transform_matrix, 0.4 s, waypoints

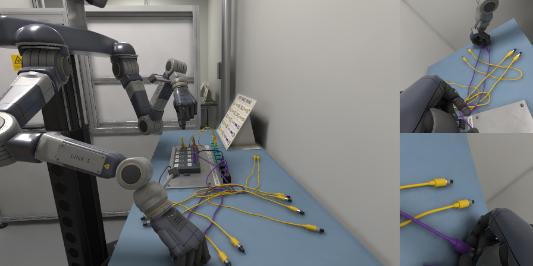R 581 -395 -6, 0 0 -100, 97 -22 0, 1, tips 18 35 105, 19 59 106, 6 43 68, -10 40 61, -21 40 55. L 440 -10 220, 0 0 -100, -57 82 0, 9, tips 15 -30 124, 15 -65 126, 7 -44 75, -10 -40 66, -21 -39 60. Base. Camera 715 -768 405, -25 93 -26, 97 26 -1
right matrix: 0.224 0.974 0.003 0.581 0.974 -0.224 0.002 -0.395 0.003 0.003 -1.000 -0.006; gripper: 0.001; thumb: 0.018 0.035 0.105; index: 0.019 0.059 0.106; middle: 0.006 0.043 0.068; ring: -0.010 0.040 0.061; little: -0.021 0.040 0.055
left matrix: -0.820 -0.572 0.003 0.440 -0.572 0.820 0.002 -0.010 -0.004 0.000 -1.000 0.220; gripper: 0.009; thumb: 0.015 -0.030 0.124; index: 0.015 -0.065 0.126; middle: 0.007 -0.044 0.075; ring: -0.010 -0.040 0.066; little: -0.021 -0.039 0.060
base: 0.000 0.000 0.000

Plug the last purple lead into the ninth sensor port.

right matrix: 0.225 0.974 -0.003 0.581 0.974 -0.225 0.001 -0.395 0.000 -0.003 -1.000 0.006; gripper: 0.000; thumb: 0.019 0.041 0.103; index: 0.020 0.053 0.105; middle: 0.006 0.043 0.065; ring: -0.010 0.041 0.058; little: -0.021 0.040 0.053
left gripper: 0.010; thumb: 0.015 -0.029 0.124; index: 0.015 -0.064 0.125; middle: 0.007 -0.043 0.074; ring: -0.010 -0.041 0.065
